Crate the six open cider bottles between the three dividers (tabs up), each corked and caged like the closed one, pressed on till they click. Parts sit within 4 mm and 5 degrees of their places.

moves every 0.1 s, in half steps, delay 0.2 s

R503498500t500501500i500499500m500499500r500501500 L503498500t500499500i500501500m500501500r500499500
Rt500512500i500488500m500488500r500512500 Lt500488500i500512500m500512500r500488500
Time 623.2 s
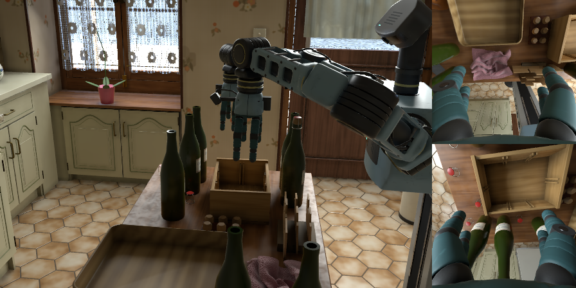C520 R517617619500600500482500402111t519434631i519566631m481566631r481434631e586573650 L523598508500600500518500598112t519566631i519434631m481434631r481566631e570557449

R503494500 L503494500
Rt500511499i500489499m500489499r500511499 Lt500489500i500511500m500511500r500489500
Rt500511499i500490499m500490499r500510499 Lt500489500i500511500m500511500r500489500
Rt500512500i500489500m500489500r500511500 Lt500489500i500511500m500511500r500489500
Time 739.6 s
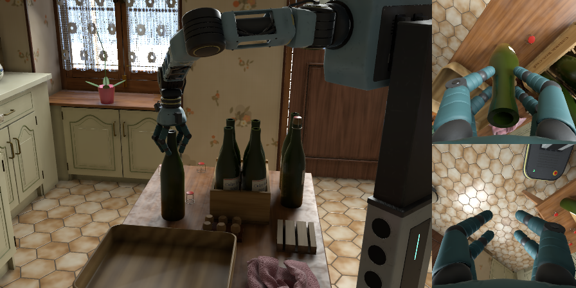C520 R660587687500600500427500431033t519475631i519525631m481525631r481475631e719538637 L471627580500600500581500558026t518521631i519479631m481478631r481520631e496534519

Lt500496500i500505500m500504500r500496500
Lt500496500i500500501m500504500r500496500
Lt500496500i500499500m500504500r500496500
Lt500501500m500504500r500501500
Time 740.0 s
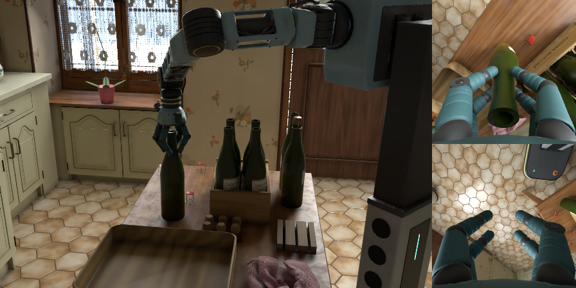C520 R660587687500600500427500431033t519475631i519525631m481525631r481475631e719538637 L471627580500600500581500558017t518516631i519483632m481483631r481516631e496534519

Lt500497499i500508498m500504499r500495499
Lt500488495i500521491m500517493r500482492
Lt500480490i500532483m500527485r500470484
Lt500482491i500529484m500525486r500474485
Li500528485r500475486
Lt499484493
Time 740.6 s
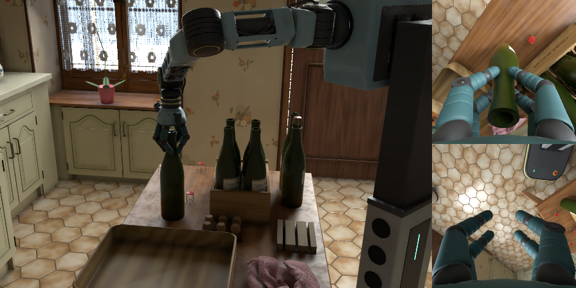C520 R660587687500600500427500431033t519475631i519525631m481525631r481475631e719538637 L471627580500600500581500558010t519512630i519486630m481488630r481511630e496534519

hold
Lt499485493
hold
L502490497t499482491i500533481m500528484r500471482
L504476498
L503454502m500527484
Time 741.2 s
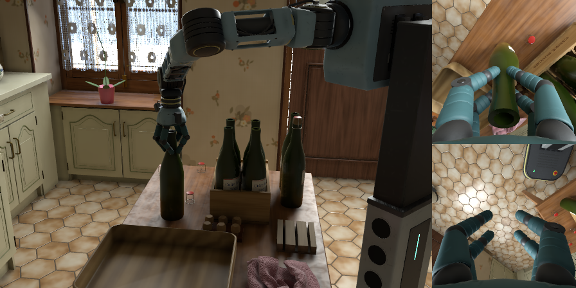C520 R660587687500600500427500431033t519475631i519525631m481525631r481475631e719538637 L471627580500600500581500558008t520511629i519486630m481488629r481511630e496534519

L504426508i500532480
L509410519
L514394532
L522398552502502501500
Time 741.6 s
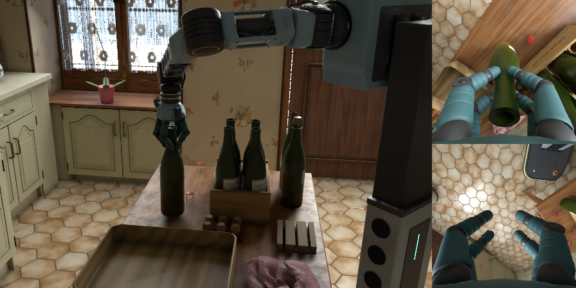C520 R660587687500600500427500431033t519475631i519525631m481525631r481475631e719538637 L471622581500600500581500558008t520511629i519487631m481490629r481510630e497533516

L528406571
L534420590500504500500
L538432606e484468587
L544444615
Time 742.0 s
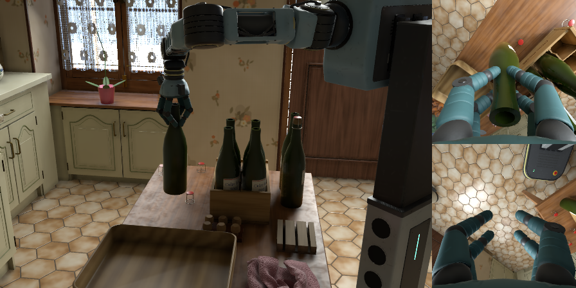C520 R660587687500600500427500431033t519475631i519525631m481525631r481475631e719538637 L474604590500600500582500558008t520511629i519487631m481490629r481510630e496528521

R504500498500500500500 L547454617502502501500i501532480m501525485
L551460610
L558466598502502501500
L566470579502502501500
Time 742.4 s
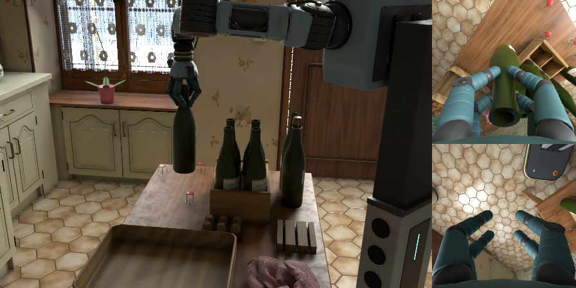C520 R660587687500600500427500431033t519475631i519525631m481525631r481475631e719538637 L480597609500600499582500557008t520511629i519487631m481490629r481510630e494525535

L576474562
L586476542502502501500t498482491i501532480m501525485r501472483
L596480524i501532479m501525484r501472482
L599484506501502498500i501532479m501525484r501472482e507486522
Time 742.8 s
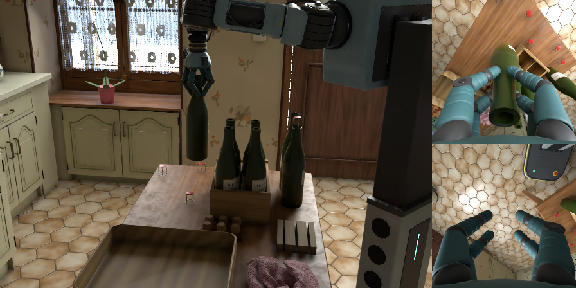C520 R660587688500600500427500431033t519475631i519525631m481525631r481475631e719538637 L491593625500600499583500556008t520511629i519487631m481490629r481510630e495523549

L597488491501502498500i501532479m501525484r501472482e505486513
L585490484i501532480m502525485r502472483e504486508
L567490482500502500500i502532480m502525485r502472483
L545490485i502532479m502525484r502472482
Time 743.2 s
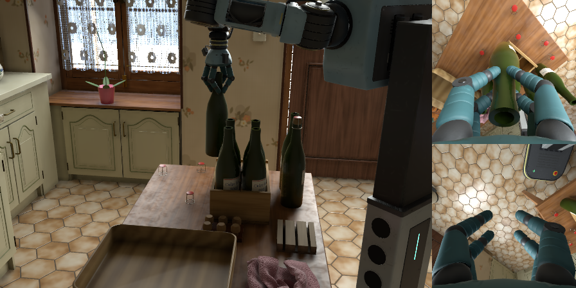C520 R660587687500600500427500431033t519475631i519525631m481525631r481475631e719538637 L508591628500600500584500555008t520511629i519487631m481490629r481510630e497521553

Li502532479m502525484r502472482
L508492496i502532479m502525484r502472482
Li502532479m502525484r502472482
Li502532479m502525484r502472482
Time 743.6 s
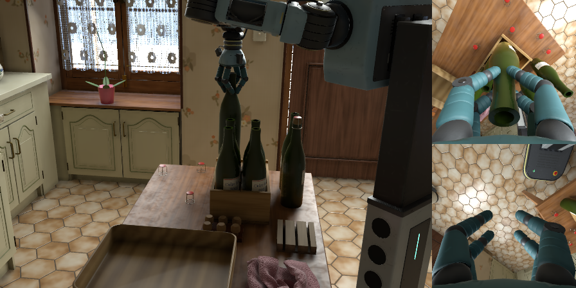C520 R660587687500600500427500431033t519475631i519525631m481525631r481475631e719538637 L518591626500600500584500554008t520511629i519487631m481490629r481510630e497520554

Li502532479m502525484r502472482
L502500494t497482491i502532479m502525485r502472483
L503518492498500499500i502532479m502525485r502472483
L503542492i502532479m502525485r502472483
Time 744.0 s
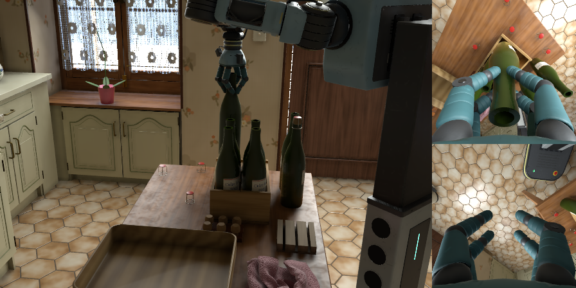C520 R660587688500600500427500431033t519475631i519525631m481525631r481475631e719538637 L517591626500600500584500554008t520511629i519487631m481490629r481510630e497520554

L502564494i502532479m502525484r502472482
L501580496i502532479m502525485r502472483
L501590496i502533479m502525485r502472483
L502588497i502532479m502525485r502472483
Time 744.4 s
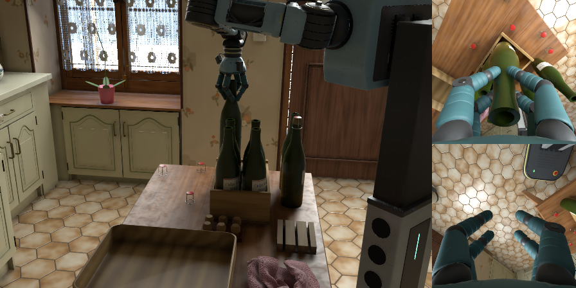C520 R660587687500600500427500431033t519475631i519525631m481525631r481475631e719538637 L518599626501600499584500554008t520511630i519487631m481490629r481510630e497523555

L502578497i502533479m503525485r502472483
L502558497t499481490i500532480m500526483r500472482
L501540496e506516516
L501524496
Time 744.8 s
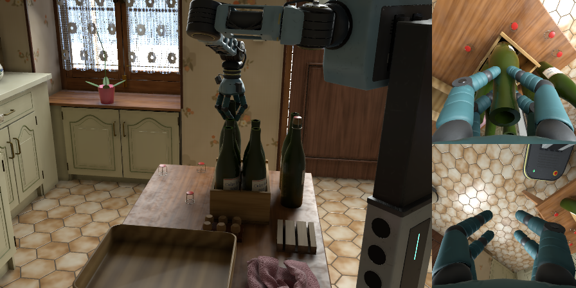C520 R660587688500600500427500431033t519475631i519525631m481525631r481475631e719538637 L518616626501600498584500554008t520511630i519487631m481490629r481510630e497531559

L502514497
L502506497
hold
hold
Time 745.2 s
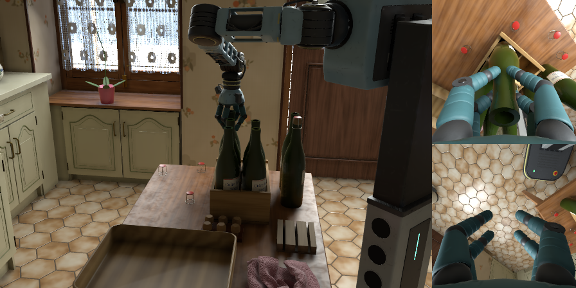C520 R660587687500600500427500431033t519475631i519525631m481525631r481475631e719538637 L518624625501600499584500554007t520511629i519487631m481490629r481510630e498533560

L502502497t499486493i500525486m500520488r500478487
Lt500495498i500509497m500507497r500492497
Lt500501500i500499500m500499500r500501500
Lt500503500i500497500m500497500r500503500
L501500496t499505500i500496499m500495500r500505500
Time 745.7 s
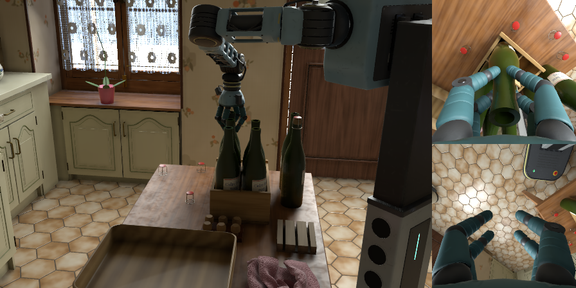C520 R660587687500600500427500431033t519475631i519525631m481525631r481475631e719537637 L518624625500600499584500554008t521511629i519486631m481490629r481510630e498534561

Lt499513501i500490500m500488501r500513501
Lt498514501i500490499m500486501r500514500
Lt499508501i500491500m500487501r500509501
Lt499502501i500497500m500495501
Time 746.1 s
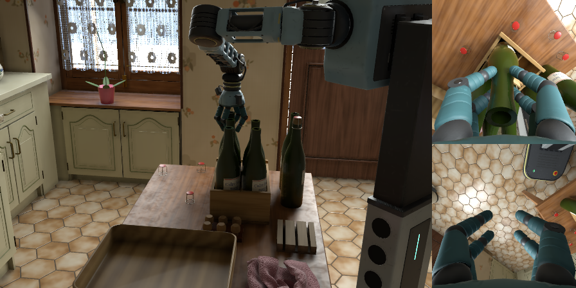C520 R660587687500600500427500431033t519475631i519525631m481525631r481475631e719537637 L518624626500600499584500554021t520517630i519480631m481484630r481516630e498534561

Li500501501m500500501
Li500502500
Li500502500
hold
hold
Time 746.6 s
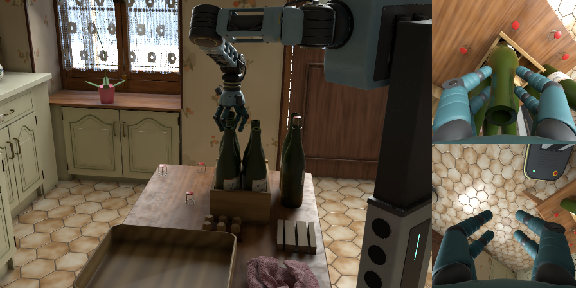C520 R660587687500600500427500431033t519475631i519525631m481525631r481475631e719537637 L518624625500600499584500554034t519525631i519475631m481475631r481525631e498534561

hold
hold
L497500498
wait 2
L500498497
hold
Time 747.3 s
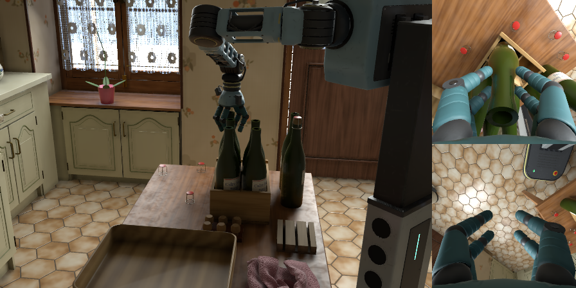C520 R660587687500600500427500431033t519475631i519525631m481525631r481475631e719537637 L518625625500600499584500554034t519525631i519475631m481475631r481525631e498534561

hold
L501476496
L500450497
L500422497
L500406497
L508406499
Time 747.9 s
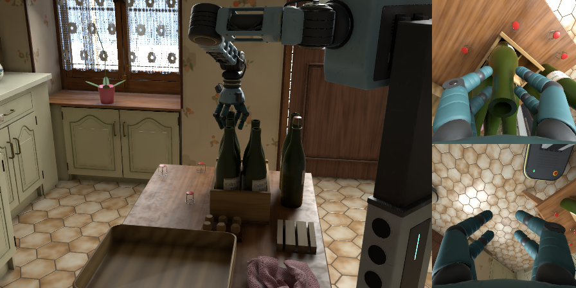C520 R660587687500600500427500431033t519475631i519525631m481525631r481475631e719537637 L518621625500600499584500554034t519525631i519475631m481475631r481525631e498532560

L518418498
L545440503499498502500
L570458506e512474528
L596476510500496500500e520480548
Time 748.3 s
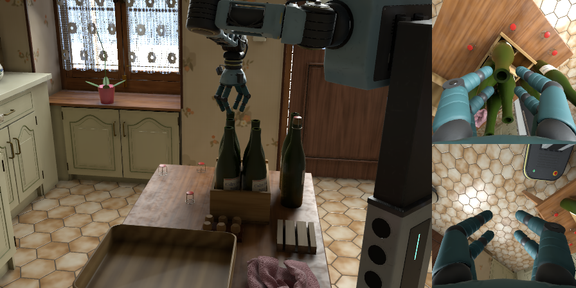C520 R660587687500600500427500431033t519475631i519525631m481525631r481475631e719537637 L519605625500600499584500554034t519525631i519475631m481475631r481525631e497526556

L614490513
L624498512501496498500
L627502512
L627504512501496498500
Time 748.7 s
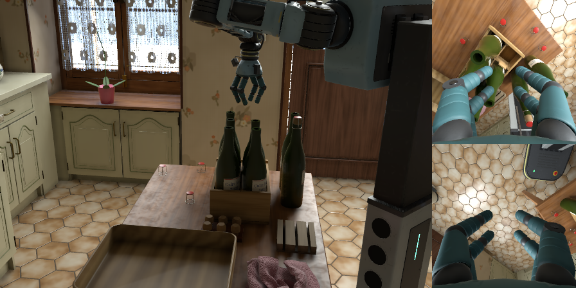C520 R660587687500600500427500431033t519475631i519525631m481525631r481475631e719537638 L534599627499600499583501556034t519525631i519475631m481475631r481525631e500522563

L625504511
L616508509
L605514508501498498500
L577524506
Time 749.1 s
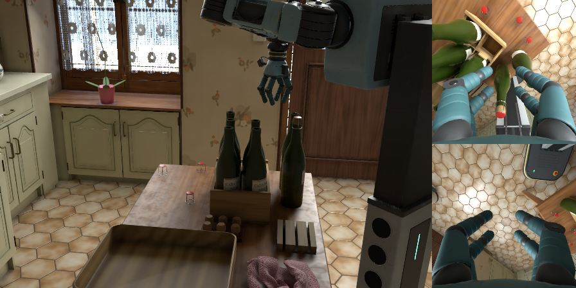C520 R660587687500600500427500431033t519475631i519525631m481525631r481475631e719537638 L557600630499600499582501558034t519525631i519475631m481475631r481525631e507522577

R500498497 L548530502501498498500
L521524498
Le509502509
Re499504502 L500502497
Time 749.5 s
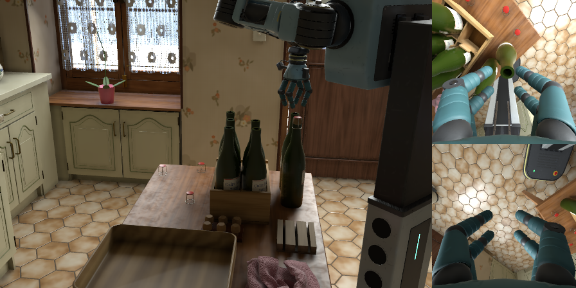C520 R661587688500600500427500431033t519475631i519525631m481525631r481475631e718537638 L573605632500600499581501558034t519525631i519475631m481475631r481525631e516526587

hold
hold
hold
L500522500
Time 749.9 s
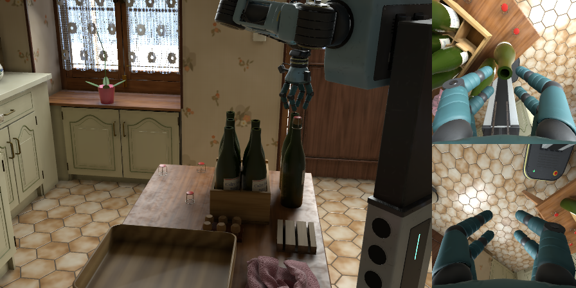C520 R660587687500600500427500431033t519475631i519525631m481525631r481475631e718538638 L573606632500600500581500559034t519525631i519475631m481475631r481525631e516526588

L499546502
L500574500
L498584499503500500500e515538513
L500580497
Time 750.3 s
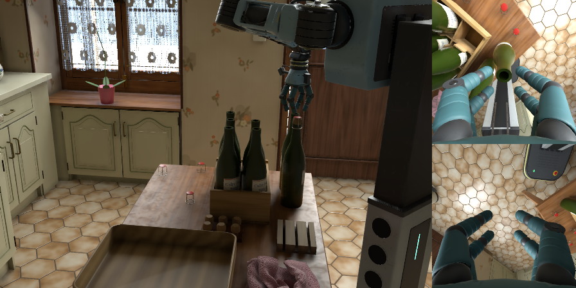C520 R661587688500600500427500431033t519475631i519525631m481525631r481475631e718538638 L573609633500600499581500559034t519525631i519475631m481475631r481525631e517528588

L500562497
L501542496
L500528497
hold
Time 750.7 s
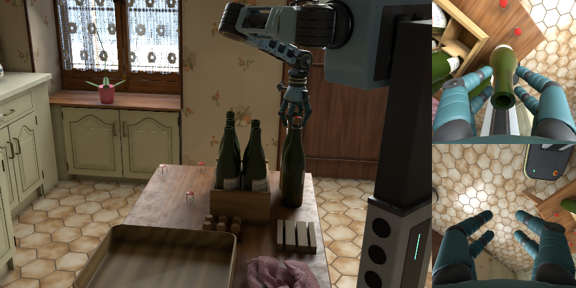C520 R661587688500600500427500431033t519475631i519525631m481525631r481475631e718538638 L573623633500600500581500559034t519525631i519475631m481475631r481525631e519534590

L500506497
hold
Lt500494500i500505500m500506500r500495500
hold
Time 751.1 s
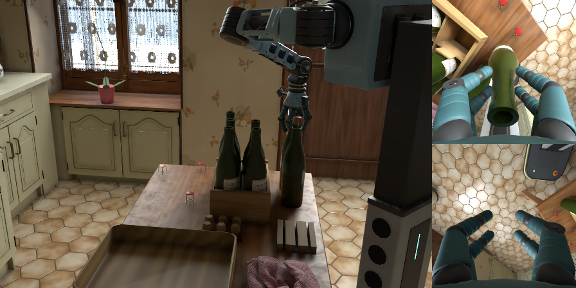C520 R661587688500600500427500431033t519475631i519525631m481525631r481475631e718538638 L573627633500600500581500559034t519525631i519475631m481475631r481525631e519537591

Lt500494500i500505500m500506500r500495500
Lt500494500i500505500m500506500r500495500
Lt500494500i500505500m500506500r500495500
Lt500494500i500505500m500506500r500495500
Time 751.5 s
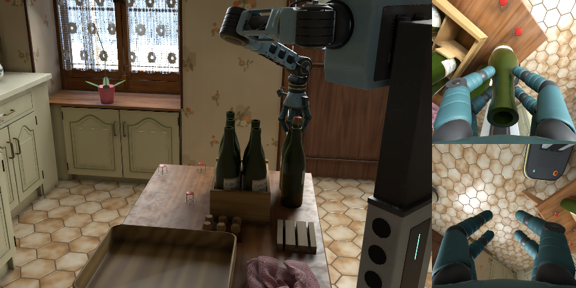C520 R661587688500600500427500431033t519475631i519525631m481525631r481475631e718538638 L573627633500600500581499559024t519519631i519479631m481481631r481521631e519537591

Li500501500m500501500r500495500
Lt500500499r500495500
Li500499500m500500499r500494500
Lt500493498i500509497m500511496r500493497
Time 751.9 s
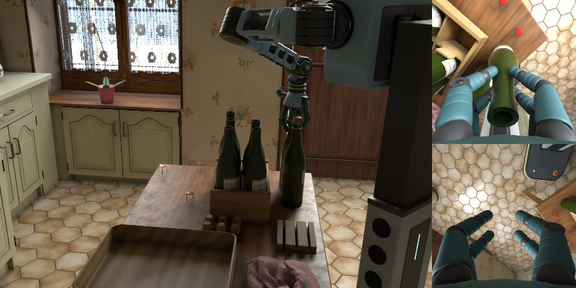C520 R660587688500600500427500431033t519475631i519525631m481525631r481475631e718538638 L573627633500600501581499559015t519514632i519482631m481484632r481515631e519537591

Lt500485494i500522491m500524490r500483491
Lt500482493i500528487m500528487r500478488
Lt500484492i500527487m500527486r500478488
Lt499482491i500528485m500529484r500476486
Lt499480489i500530482m500531481r500472483
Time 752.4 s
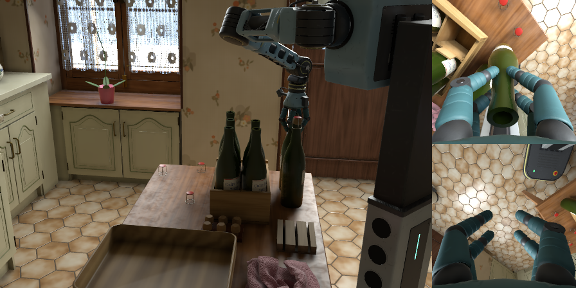C520 R660587687500600500427500431033t519475631i519525631m481525631r481475631e718538638 L573627633500600500581500559009t519510630i519485631m481487631r481510630e519537591

Lt499479489i500531481m500532480r500471482
hold
Lt498480489r500472482
L500496497
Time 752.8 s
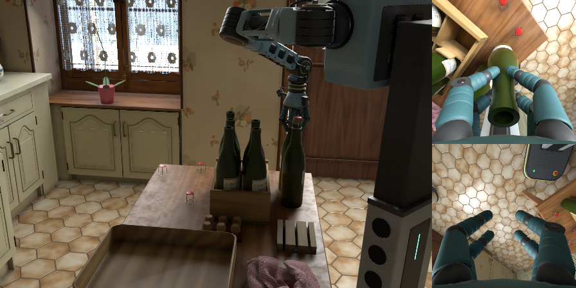C520 R660587688500600500427500431033t519475631i519525631m481525631r481475631e718538638 L573627633500600500581500559007t520509630i519486630m481488631r481509630e520537591

L500484497
L500466497
L500438497500498500500
L499414494
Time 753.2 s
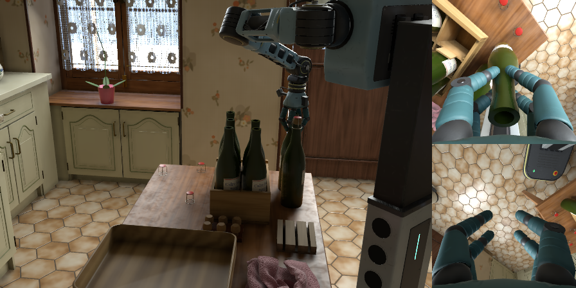C520 R660587688500600500427500431033t519475631i519525631m481525631r481475631e718538638 L573627633500600500581500559007t521509630i519486630m481489631r481509630e519536591

L495384494502496501500
L489374492502496501500
L480380490500496500500
L471398489500496500500
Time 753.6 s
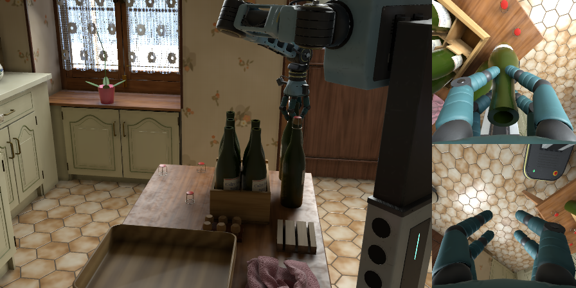C520 R660587688500600500427500431033t519475631i519525631m481525631r481475631e719538637 L573614633500600500580500560007t521509630i519486630m481489630r481509630e517530589

L453420486
L437440482500496500500
L413458474
L399468470499496502500e453486427
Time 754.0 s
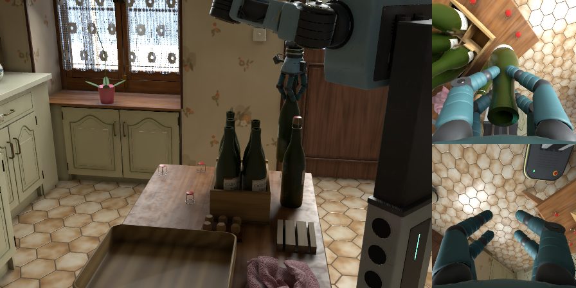C520 R661587688500600500427500431033t519475631i519525631m481525631r481475631e719538637 L568596631500600501579499561007t521509630i519486630m481489630r481509630e512521582

L394478469499496502500e457490425
L405484471e464494430
L423490477e473502444
L446492483502498501500e485498462
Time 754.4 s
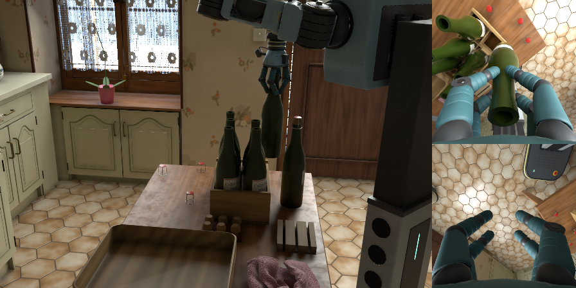C520 R660587688500600500427500431033t519475631i519525631m481525631r481475631e719538637 L551591627501600500577499563007t521509630i519486630m481489630r481509630e503518569

L468492490
hold
hold
hold
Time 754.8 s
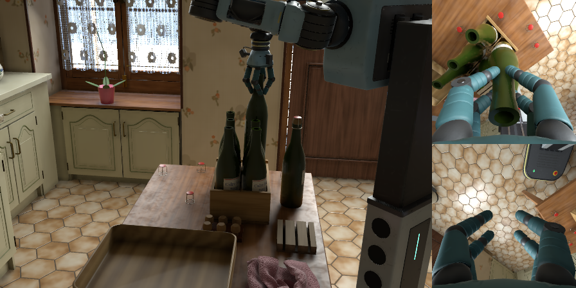C520 R660587688500600500427500431033t519475631i519525631m481525631r481475631e719538637 L539591624500600500577499564007t521509630i519486630m481489630r481509630e499519561

hold
hold
L503510495500500500500
L505532496500500497500
L503556495
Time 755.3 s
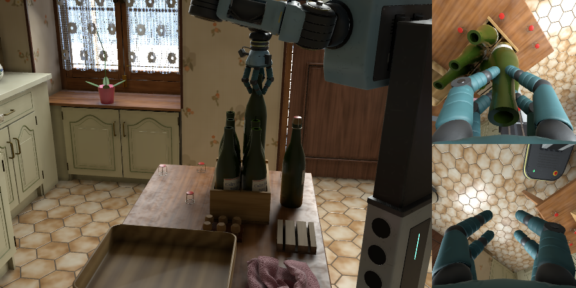C520 R660587688500600500427500431033t519475631i519525631m481525631r481475631e719538637 L539591624500600500576500564007t521509630i519486630m481489630r481509630e499518560

L502572497
L501586496i501532481m501530481r501473482
L501592496
L501584496
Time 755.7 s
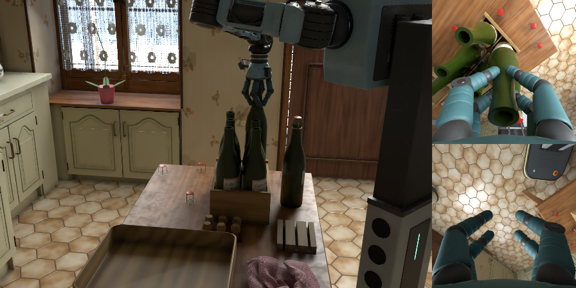C520 R660587688500600500427500431033t519475631i519525631m481525631r481475631e719538637 L540603624502600500576499564007t521509630i519486630m481489630r481509630e499523562

L501568496
L501548496e507520515
L501532496
L501518496
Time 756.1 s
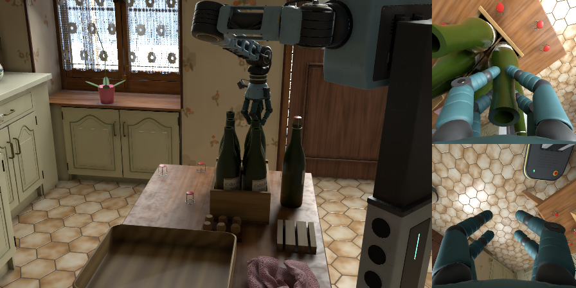C520 R660587688500600500427500431033t519475631i519525631m481525631r481475631e719538637 L539619624502600500576499564007t521509630i519486630m481489630r481509630e500531566

L501510496
hold
L500496497
hold
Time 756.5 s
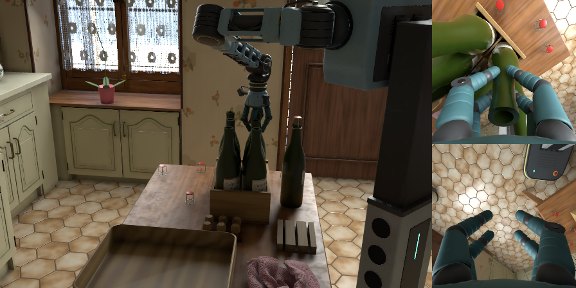C520 R660587688500600500427500431033t519475631i519525631m481525631r481475631e719538637 L540624624502600500576499564007t521509630i519486630m481489630r481509630e501534567

hold
L500502497t499485492i500524487m500524486r500478487
Lt499495498i500509497m500509497r500492497
L501500496t500501500i500499500m500499500r500501500
Lt500503500i500497500m500496500r500503500
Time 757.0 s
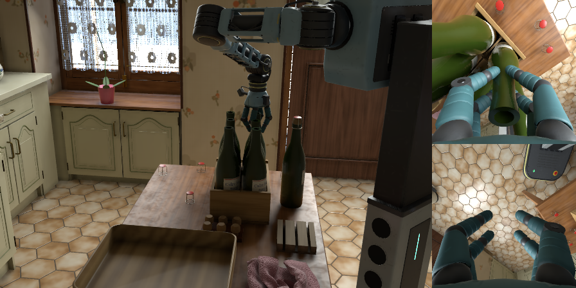C520 R661587688500600500427500431033t519475631i519525631m481525631r481475631e719538637 L539624624502600500577499564007t521509630i519486631m481490630r481509630e501534567

Lt499505500i500496500m500495500r500504500
Lt499514500i500488500m500486500r500513500
Lt498516501i500486500m500485500r500516500
Lt498514501m500490500r500512501
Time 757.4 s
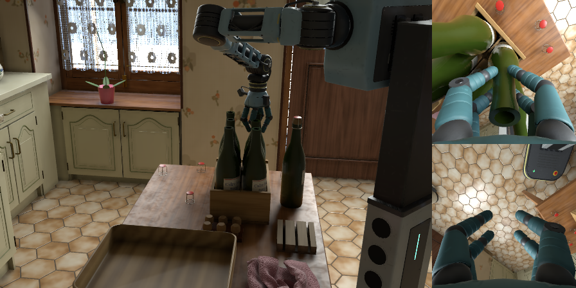C520 R660587688500600500427500431033t519475631i519525631m481525631r481475631e718538638 L539624624501600500576499564015t521514630i519482631m481485631r481513630e501534567

Lt498504501i500499500m500497500r500504501
Lt499498500i500504500m500501500
hold
Lr500499500
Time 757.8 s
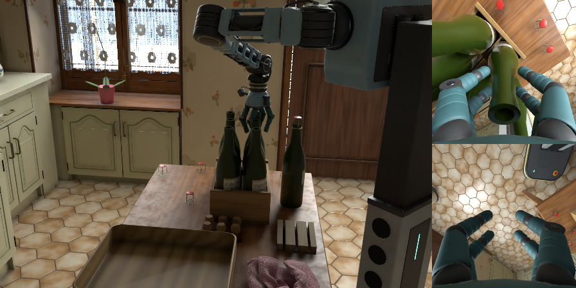C520 R661587688500600500427500431033t519475631i519525631m481525631r481475631e718538638 L540624624501600500576499564040t519528631i519472631m481474631r481526631e501534567

Lt500499500
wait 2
L500476497
L500450497
L500420497
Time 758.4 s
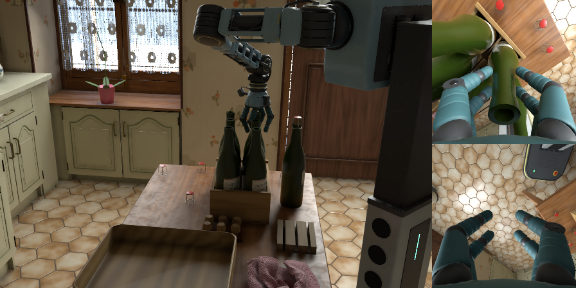C520 R661587688500600500427500431033t519475631i519525631m481525631r481475631e718538638 L540624624501600500576499564033t518525631i519476631m481475631r481525631e501534567

L501404496t500502500i500497500m500498500r500502500
L497406490500506500500
L491418479498512499500
L475440455498520499500i500499500
